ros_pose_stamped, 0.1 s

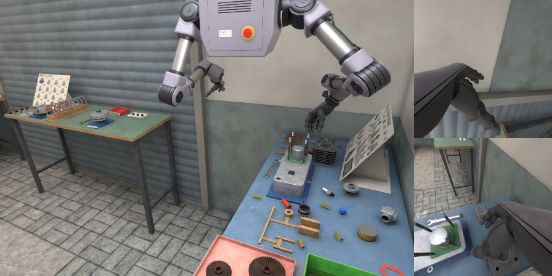R 170 -304 184, -47 7 -88, 66 70 -30, 52, tips 15 14 125, 24 81 125, 5 82 125, -14 82 122, -35 82 109. L 344 282 285, 24 63 -74, -96 26 -8, 96, tips 15 12 123, 26 -105 124, 5 -106 125, -16 -106 122, -40 -102 103. Base. Camera -1100 -335 707, 82 38 -42, 40 -92 -6
right_pose: {position: {x: 0.1699, y: -0.3042, z: 0.1845}, orientation: {x: -0.385, y: -0.889, z: 0.062, w: 0.239}}
right_gripper: {position: 0.0524}
right_thumb: {thumb_x: 0.0148, thumb_y: 0.0141, thumb_z: 0.1247}
right_index: {index_x: 0.0236, index_y: 0.0814, index_z: 0.1254}
right_middle: {middle_x: 0.0050, middle_y: 0.0815, middle_z: 0.1251}
right_ring: {ring_x: -0.0139, ring_y: 0.0817, ring_z: 0.1221}
right_little: {little_x: -0.0354, little_y: 0.0820, little_z: 0.1094}
left_pose: {position: {x: 0.3444, y: 0.2816, z: 0.2851}, orientation: {x: -0.578, y: 0.731, z: 0.187, w: 0.310}}
left_gripper: {position: 0.0960}
left_thumb: {thumb_x: 0.0150, thumb_y: 0.0120, thumb_z: 0.1231}
left_index: {index_x: 0.0259, index_y: -0.1054, index_z: 0.1244}
left_middle: {middle_x: 0.0050, middle_y: -0.1062, middle_z: 0.1253}
left_ring: {ring_x: -0.0161, ring_y: -0.1063, ring_z: 0.1217}
left_little: {little_x: -0.0397, little_y: -0.1020, little_z: 0.1032}
base: {forward: 0.0000, left: 0.0000, turn_left: 0.000}

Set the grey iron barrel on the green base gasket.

right_pose: {position: {x: 0.1879, y: -0.3162, z: 0.1731}, orientation: {x: -0.455, y: -0.860, z: 0.073, w: 0.222}}
right_gripper: {position: 0.0537}
right_thumb: {thumb_x: 0.0149, thumb_y: 0.0123, thumb_z: 0.1247}
right_index: {index_x: 0.0240, index_y: 0.0807, index_z: 0.1254}
right_middle: {middle_x: 0.0050, middle_y: 0.0813, middle_z: 0.1251}
right_ring: {ring_x: -0.0141, ring_y: 0.0814, ring_z: 0.1221}
right_little: {little_x: -0.0354, little_y: 0.0812, little_z: 0.1094}
left_pose: {position: {x: 0.3443, y: 0.2815, z: 0.2851}, orientation: {x: -0.578, y: 0.731, z: 0.187, w: 0.310}}
base: {forward: 0.0001, left: -0.0001, turn_left: 0.000}
